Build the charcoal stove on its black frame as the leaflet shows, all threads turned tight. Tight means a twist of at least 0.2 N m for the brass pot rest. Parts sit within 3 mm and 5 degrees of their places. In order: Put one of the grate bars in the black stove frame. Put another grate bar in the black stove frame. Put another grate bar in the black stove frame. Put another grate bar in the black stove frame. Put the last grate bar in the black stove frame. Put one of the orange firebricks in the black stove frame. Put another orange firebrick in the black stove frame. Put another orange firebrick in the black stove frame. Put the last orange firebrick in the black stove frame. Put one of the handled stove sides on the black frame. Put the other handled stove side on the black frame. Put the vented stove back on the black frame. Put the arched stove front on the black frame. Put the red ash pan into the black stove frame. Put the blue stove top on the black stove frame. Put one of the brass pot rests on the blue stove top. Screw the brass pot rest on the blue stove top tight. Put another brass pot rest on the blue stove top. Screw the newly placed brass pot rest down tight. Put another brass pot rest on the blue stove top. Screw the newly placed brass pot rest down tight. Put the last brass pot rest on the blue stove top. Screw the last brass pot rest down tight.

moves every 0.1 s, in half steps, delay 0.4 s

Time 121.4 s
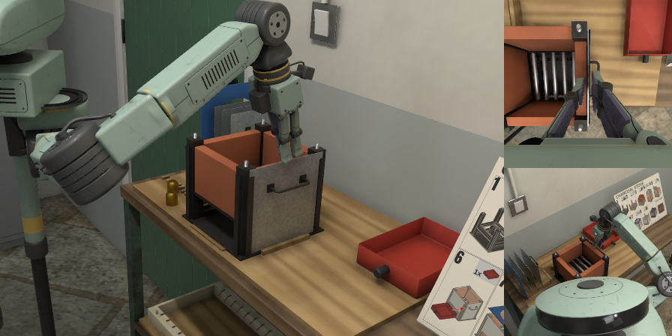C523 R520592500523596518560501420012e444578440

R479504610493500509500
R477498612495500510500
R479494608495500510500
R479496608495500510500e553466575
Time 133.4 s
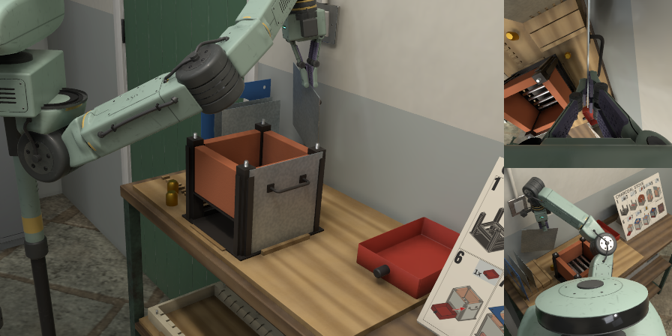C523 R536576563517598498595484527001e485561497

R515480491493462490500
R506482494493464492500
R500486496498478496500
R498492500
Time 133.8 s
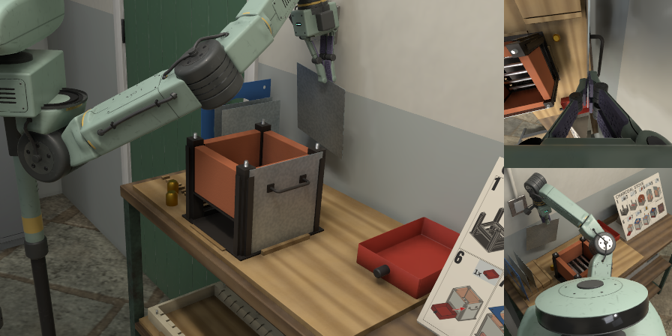C523 R544572560525597496583480552001e484560499

hold
hold
R490492499500484498500
R478488497498468496500
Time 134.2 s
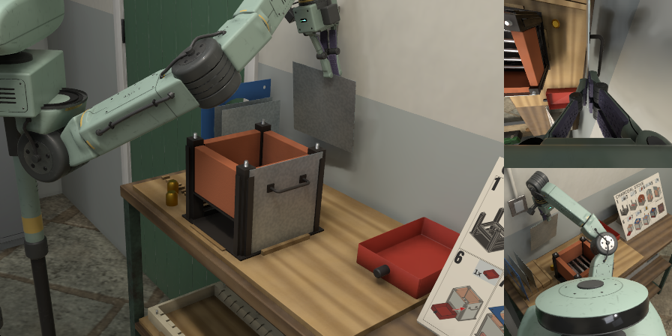C523 R545569559530595498570479568001e483559497

R466486496498460496500
R458486499500460498500
R452488501500462500500
R446488500500462500500
R442488500498462500500e498516474
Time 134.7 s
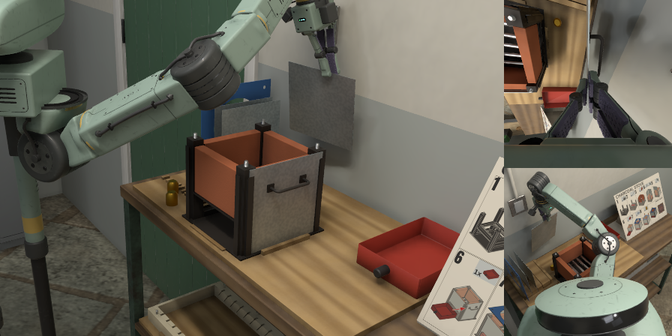C523 R543569559532595501562479576001e482559494

R436486498498460500500
R436486498498460500500e490506473
R436484496498462498500e476488468
R436482496496462498500e476486472
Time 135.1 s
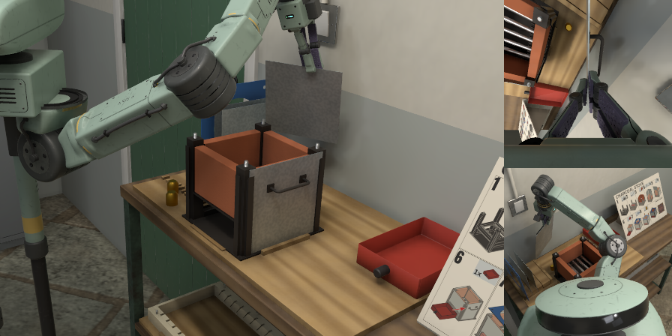C523 R534567558532594509537479590001e481561487

R435480494496462498500
R437480492494462498500e487494485
R439480490492462499500e475480480
R441476488490464497500e477478486
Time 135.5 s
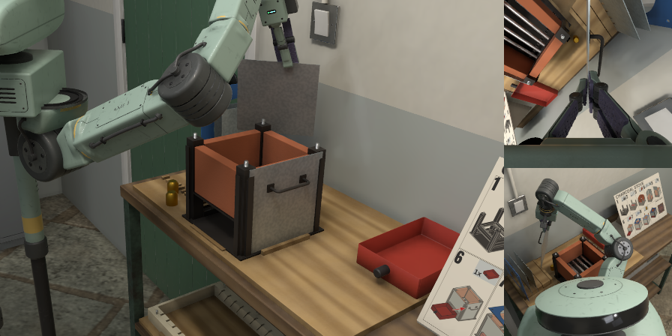C523 R520564558529594516509480598001e478562481

R443474488490464497500e487488493
R447476484490462497500e490492495
R451476479490462497500e481484489
R456478477490466497500e471478482
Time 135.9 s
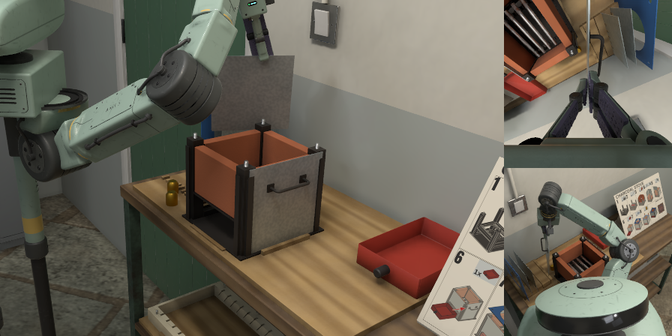C523 R507560556526595519481485597001e474559476

R466484474488470499500e467476480
R482492471490478499500e473486480
R496498474496488500500e481496481
R503500484498494500500e489500487
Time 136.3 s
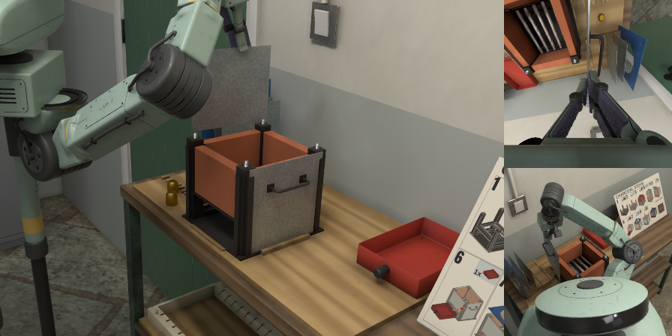C523 R496556553524595519455494589001e471557474

R502498494
hold
hold
hold
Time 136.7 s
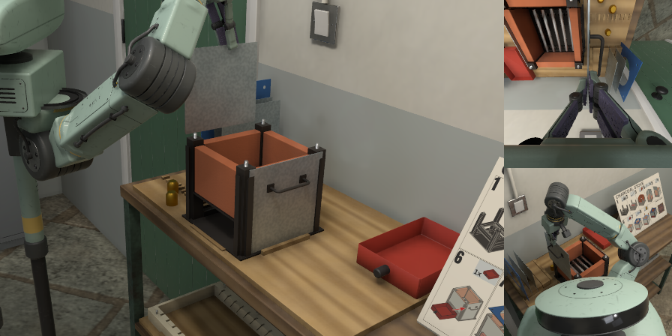C523 R491554548522596517441500581001e465554470

hold
hold
R505500492
R513502483
R515504479
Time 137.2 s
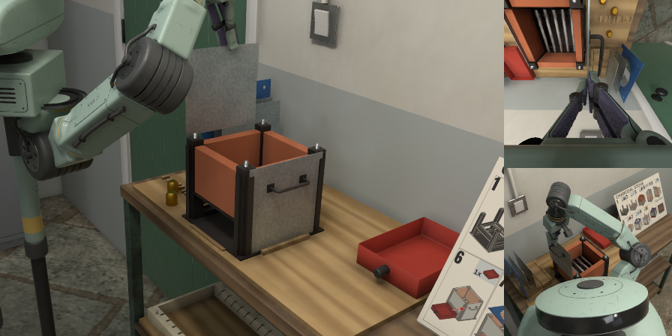C523 R492554547522596516440500580001e465554469

R513506481
R507508487500502500500
R502512496e495504490
R498514500498500500500e495502492
R496512502
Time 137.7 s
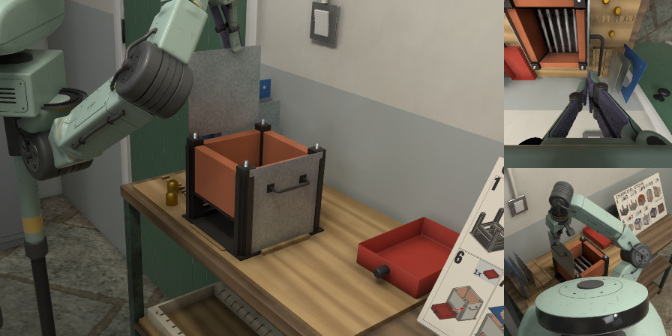C523 R494555544522596517440500580001e465556468

R498506502
hold
hold
hold
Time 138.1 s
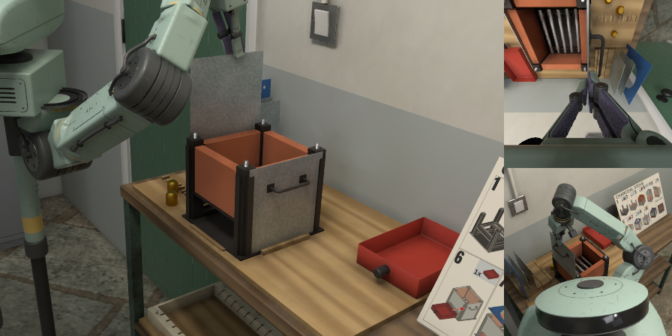C523 R494558543522596517441500581001e465557465

R498528500
R498558502
R500588500
R500604496e499556460
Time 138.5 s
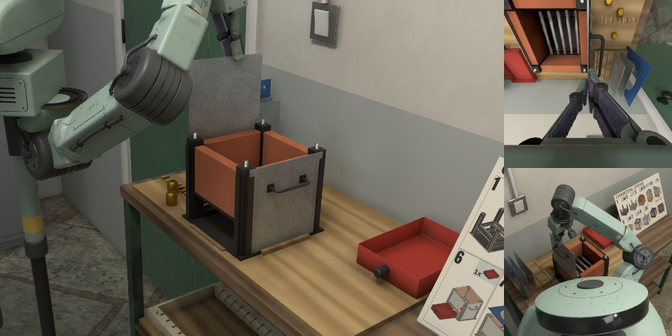C523 R494559543521596516441500580001e465557466

R493618492e479542453
R489622491e475538454
R485608487
R498496498500500498500
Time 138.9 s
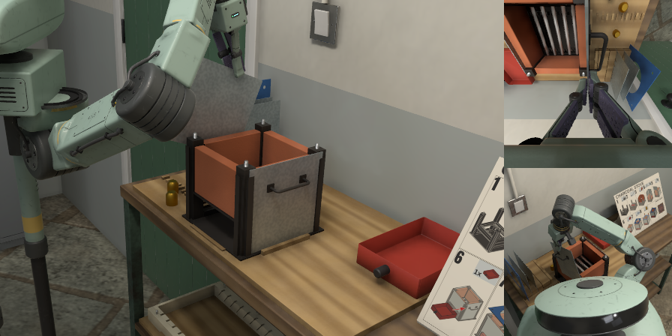C523 R495569545524595517441500581001e466563463

hold
R500498498
hold
hold
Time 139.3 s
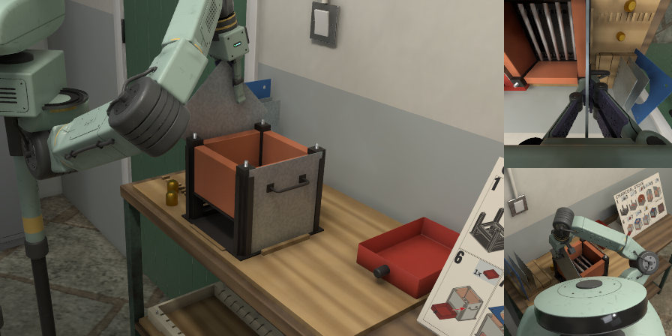C523 R496581545523596517441501580001e464567458

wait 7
R506484502
R513468507
R515462509
R513468507
